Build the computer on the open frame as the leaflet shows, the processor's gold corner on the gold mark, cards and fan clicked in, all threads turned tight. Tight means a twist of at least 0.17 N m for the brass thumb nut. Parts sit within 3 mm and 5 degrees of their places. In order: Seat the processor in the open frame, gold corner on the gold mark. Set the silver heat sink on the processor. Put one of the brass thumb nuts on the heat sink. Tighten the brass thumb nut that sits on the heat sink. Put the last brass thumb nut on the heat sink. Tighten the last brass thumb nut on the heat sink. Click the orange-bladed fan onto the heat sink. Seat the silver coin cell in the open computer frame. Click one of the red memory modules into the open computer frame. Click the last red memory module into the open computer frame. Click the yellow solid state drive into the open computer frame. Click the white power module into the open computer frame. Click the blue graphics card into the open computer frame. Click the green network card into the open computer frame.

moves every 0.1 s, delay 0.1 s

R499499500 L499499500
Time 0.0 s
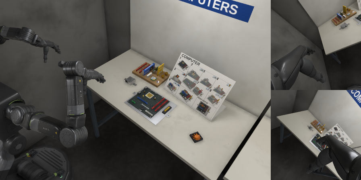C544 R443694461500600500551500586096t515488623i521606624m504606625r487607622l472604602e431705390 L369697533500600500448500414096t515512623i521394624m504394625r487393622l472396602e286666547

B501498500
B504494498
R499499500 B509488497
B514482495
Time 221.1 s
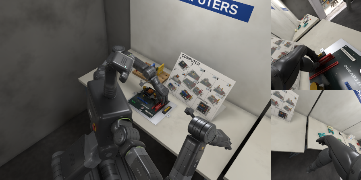C544 R579694370500600500593500537096t515488623i521606624m504606625r487607622l472604602e527705321 L546765498512599489429516568000t515460624i523446625m506446625r490457556l478458551e470719577

L499503501
L499506502
L498508502
L498509503
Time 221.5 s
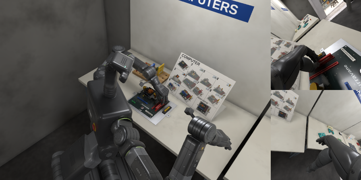C544 R579694370500600500593500537096t515488623i521606624m504606625r487607622l472604602e527705321 L546765498513599489429516569000t514460624i523446625m506446625r490457556l478458551e470719577

L498511503
L498513503
L498513503t508454469i495524487m498524485
L498513503
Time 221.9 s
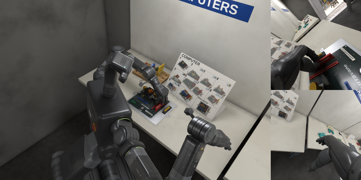C544 R578694369500600500593500537096t515488623i521606624m504606625r487607622l472604602e527705321 L546765498514598489429517569000t514460624i523446625m506446625r490457556l478458551e469720577

hold
hold
L498516502
L498518502
L498518503
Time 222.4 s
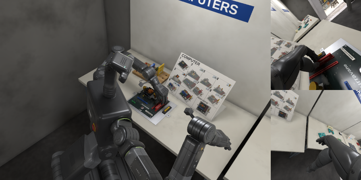C544 R578694369500600500593500537096t515488623i521606624m504606625r487607622l472604602e527705321 L546766498514598489429518569000t515460623i523445625m507445625r490457556l478458551e469720577

hold
hold
L499511501
L500505500t506464480i497519491m498519489
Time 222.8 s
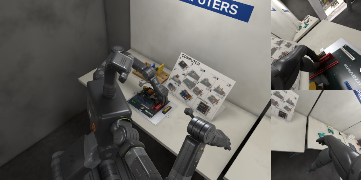C544 R578694369500600500593500537096t515488623i521606624m504606625r487607622l472604602e527705321 L546766498514598489429518569000t515459623i523445625m507445625r490457556l478458551e468720577

L500504500t502487495i499507498m499507497
Lt501500500i501499500m500499500
Lt500501500
Lt500501500i501498500m500499500
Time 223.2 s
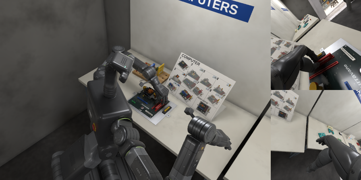C544 R579694370500600500593500537096t515488623i521606624m504606625r487607622l472604602e527706321 L546766498513599489429516569002t515461624i522444626m506444625r490457556l478458551e469720577

Lt500501500i501498500m500498500
L499501501t500505500i501495500m500495500r500501501l500501501
Lt500507500m500495500r500500503l501502503
Lr500501504l501502505
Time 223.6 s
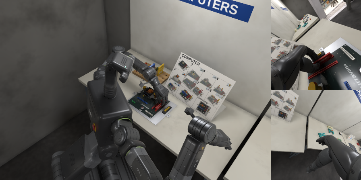C544 R579694370500600500593500537096t515488623i521606624m504606625r487607622l472604602e527705321 L546767498512599490429516569008t515464624i523441626m506441625r490457556l478459551e470720577

Lt500502500r500503504l500501503
Lr500503504l500500502
Lr500502504l500500502
Lr500500502
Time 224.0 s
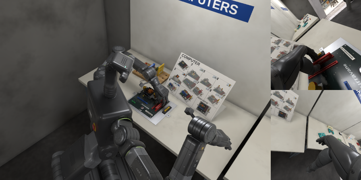C544 R579694370500600500593500537096t515488623i521606624m504606625r487607622l472604602e527705321 L546767498512599490429516569016t515469624i523438626m506437626r490460562l478461555e470720577

Lr500500502l500500502
hold
Lr500500502l500500502
L499492501r500499501
L499478501r500499501l501500501
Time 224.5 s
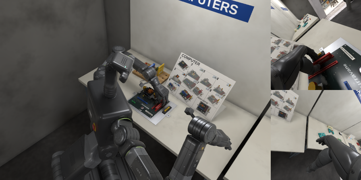C544 R579694370500600500593500537096t515488623i521606624m504606625r487607622l472604602e527705321 L546767498512599490429516568016t515468624i523438626m506437626r490461565l478461559e470720577

L499465507
L497460519
L495464533
L494475544e469490505
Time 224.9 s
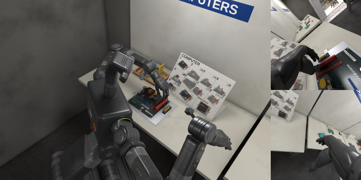C544 R579694370500600500593500537096t515488623i521606624m504606625r487607622l472604602e527705321 L545753503512599490429516568016t515468624i523438626m506437626r490460566l479461559e467716578

L493486552e466495504
L492494556500499501500e466500503
L492499556e468502502
L492500555500499500500
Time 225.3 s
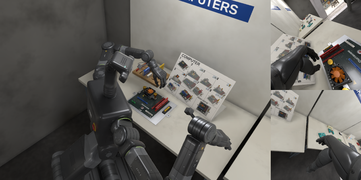C544 R579694370500600500593500537096t515488623i521606624m504606625r487607622l472604602e527705321 L542748524512599490428516568016t515468624i523438626m506437626r490460566l479461559e453714579

L491500555
L489501554
L487502554
L485503553
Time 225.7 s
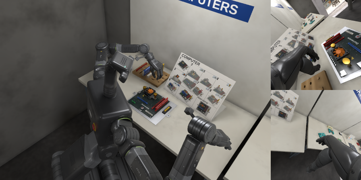C544 R579694370500600500593500537096t515488623i521606624m504606625r487607622l472604602e527705321 L538748547512599489428516567016t515468624i523438626m506437626r490460566l479461559e442714579

L483504552500499501500
L482505551
L480505550
L478506550
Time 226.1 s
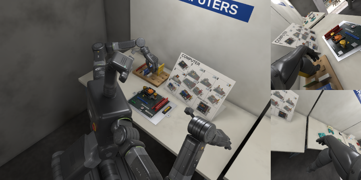C544 R579694370500600500593500537096t515488623i521606624m504606625r487607622l472604602e527705321 L531750568512599489427516567016t515468624i523438626m506437626r490460566l479461559e436715578

L476506550501499500500
L475507549
L475508548
L476510546
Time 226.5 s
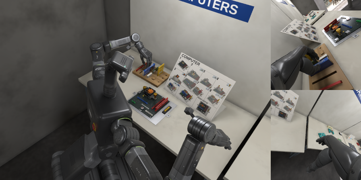C544 R579694370500600500593500537096t515488623i521606624m504606625r487607622l472604602e527705321 L521753588512599489427516566016t515468624i523438626m506437626r490460566l479461559e432715578

L481513538
L488516525e504498501
L493515513e503500500
Le501500500
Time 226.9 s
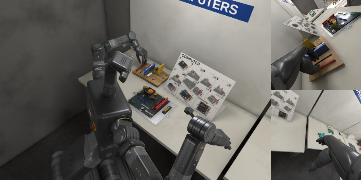C544 R579694370500600500593500537096t515488623i521606624m504606625r487607622l472604602e527705321 L514759602512599489427516566016t515468624i523438626m506437626r490460566l479461559e434715578

hold
hold
hold
hold
hold
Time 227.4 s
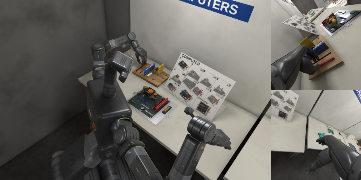C544 R579694370500600500593500537096t515488623i521606624m504606625r487607622l472604602e526705321 L513760603511599490427515566016t515468624i523438626m506437626r490460566l479461559e434715578

L501499499
hold
hold
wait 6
L500509499500499500500
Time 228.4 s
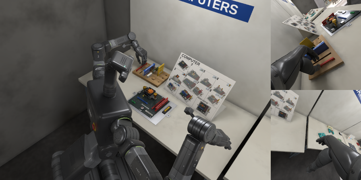C544 R579694370500600500593500537096t515488623i521606624m504606625r487607622l472604602e526705321 L513760603511599490427515566016t515468624i523438626m506437626r490460566l479461559e434715578

L500518499
L499521500
L500516500
L500508500
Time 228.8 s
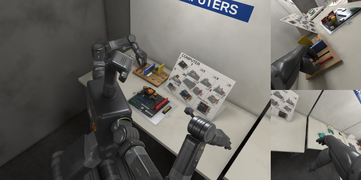C544 R579694370500600500593500537096t515488623i521606624m504606625r487607622l472604602e526705321 L513766603511599490426515566016t515468624i523438626m506437626r490460566l479461559e434716578

hold
hold
L500499499t500499501i500503500m500503500
Lt500496501i500505500m500506500
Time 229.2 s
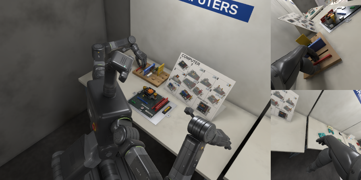C544 R579694370500600500593500537096t515488623i521606624m504606625r487607622l472604602e526705321 L513768603512599490426515566016t515468624i523438626m506437626r490460566l479461559e434717578

Li500506500
Lt500494500i500506500m500506500
Lt500494500i500506500m500506500
Li500506500m500506500
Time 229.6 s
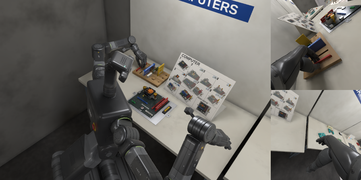C544 R579694370500600500593500537096t515488623i521606624m504606625r487607622l472604602e526705321 L513768602512599490426515566005t515464625i523444626m506444626r490460566l479461559e434717578

Lt502480492i498509496m499509495r500500499l500500499
Lt505462479i496518490m498517488r500500497l500500497
Lt509451466i494524485m498523483
Lt509453468r500500497l501500497
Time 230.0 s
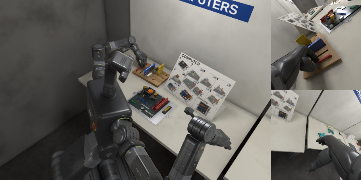C544 R579694370500600500593500537096t515488623i521606624m504606625r487607622l472604602e526705321 L513768602511599490426515566000t514461624i519446625m506446625r490460564l479461557e434717578

Li498525486r500500497
Lt508455469l501499498
Lr500500497l500500498
L500499500
L500494500r499500497l500500498
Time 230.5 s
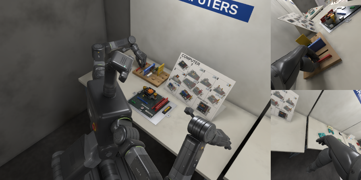C544 R579694370500600500593500537096t515488623i521606624m504606625r487607622l472604602e526705321 L513768602512599490426515566000t515461624i524446625m506446625r491460560l479460554e434717578

L500486500
L500476500
L500470499r500499499l500499499
L500475499
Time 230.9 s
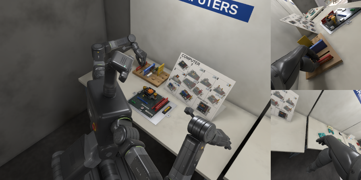C544 R579694370500600500593500537096t515488623i521606624m504606625r487607622l472604602e526705321 L513763603512599490426515566000t515461624i524446625m506446625r490460558l479460552e433716578

L500487500
Lr500499499l500499499
L501500500499500500500
hold
